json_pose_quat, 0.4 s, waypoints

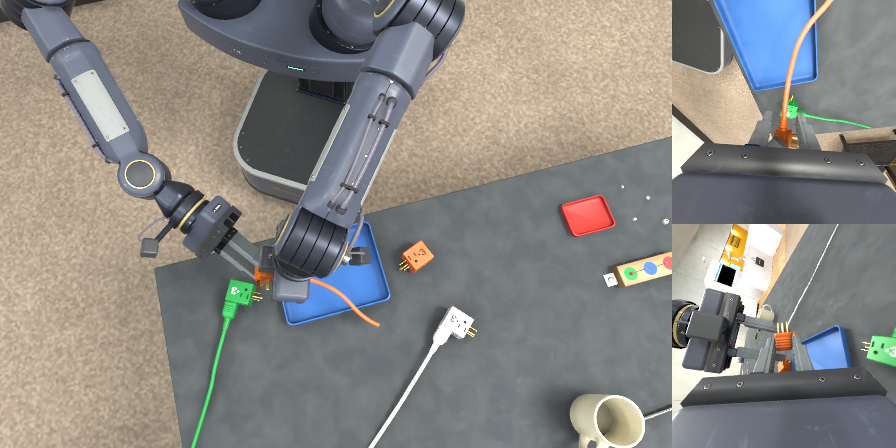R 638 176 172, 31 90 -31, 36 -41 -84, 23. L 634 210 163, 6 -27 -96, 96 27 -2, 34. Camera 750 348 936, -27 -10 -96, -31 95 -1
{"right": {"position": [0.638, 0.176, 0.172], "rotation": [0.540, -0.806, -0.066, -0.234], "gripper": 0.023}, "left": {"position": [0.634, 0.210, 0.163], "rotation": [0.105, 0.597, 0.790, -0.091], "gripper": 0.034}}

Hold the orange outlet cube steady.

{"right": {"position": [0.639, 0.176, 0.172], "rotation": [0.541, -0.805, -0.066, -0.234], "gripper": 0.000}, "left": {"position": [0.620, 0.238, 0.202], "rotation": [0.124, 0.580, 0.801, -0.087], "gripper": 0.060}}
